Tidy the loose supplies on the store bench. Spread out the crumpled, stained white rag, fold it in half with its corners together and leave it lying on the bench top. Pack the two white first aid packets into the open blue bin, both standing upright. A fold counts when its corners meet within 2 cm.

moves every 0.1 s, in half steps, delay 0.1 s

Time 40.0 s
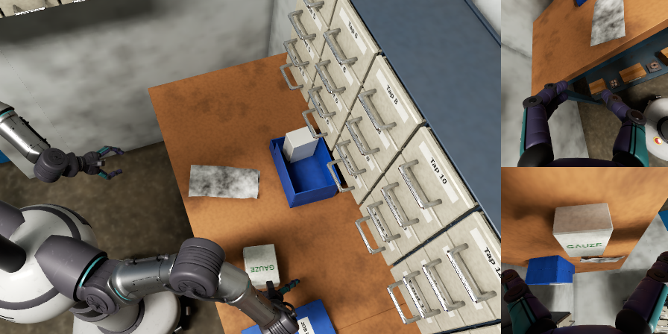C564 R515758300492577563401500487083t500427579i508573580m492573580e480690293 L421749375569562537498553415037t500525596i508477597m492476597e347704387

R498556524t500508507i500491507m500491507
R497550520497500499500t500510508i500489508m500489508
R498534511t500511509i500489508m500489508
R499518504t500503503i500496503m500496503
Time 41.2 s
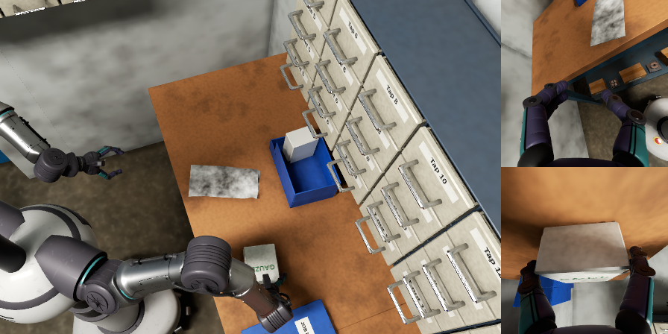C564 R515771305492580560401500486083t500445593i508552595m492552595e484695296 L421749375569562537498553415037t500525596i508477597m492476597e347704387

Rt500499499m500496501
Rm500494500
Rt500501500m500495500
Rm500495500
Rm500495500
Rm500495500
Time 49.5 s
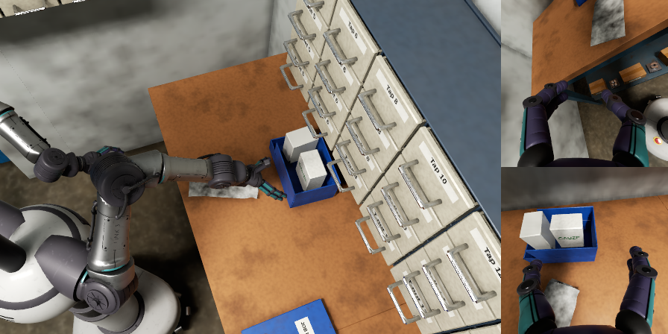C564 R517734354576562521529497404083t500447594i508553595m492552595e437679327 L421749375569562537498553415037t500525596i508477597m492476597e347704387

R473490472
hold
hold
hold
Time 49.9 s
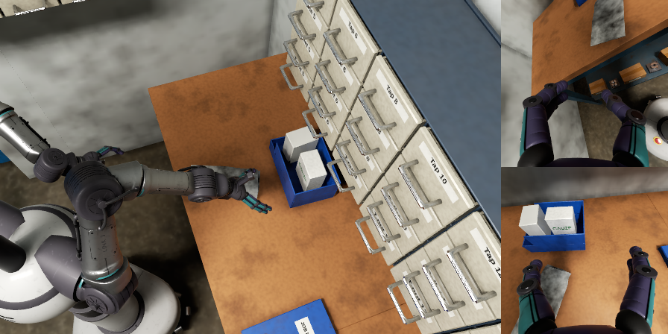C564 R511732349575562521529497404083t500447594i508553595m492552595e434676324 L421749375569562537498553415037t500525596i508477597m492476597e347704387

hold
hold
hold
hold
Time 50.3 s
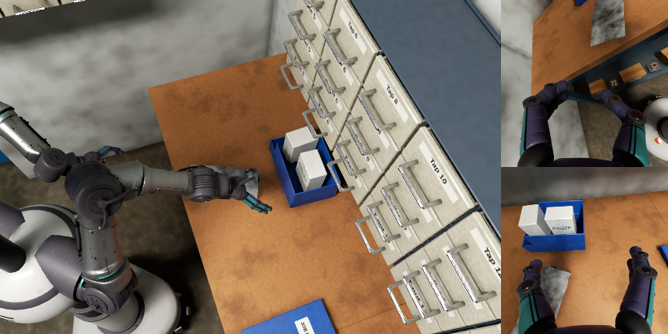C564 R511732349575562520529497404083t500447594i508553595m492552595e434676324 L421749375569562537498553415037t500525596i508477597m492476597e347704387

hold
hold
hold
hold
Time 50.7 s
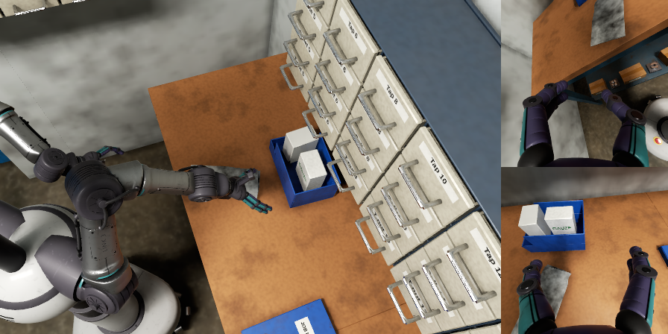C564 R511732349575562520529497404083t500447594i508553595m492552595e434676324 L421749375569562537498553415037t500525596i508477597m492476597e347704387

hold
hold
hold
hold
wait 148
done
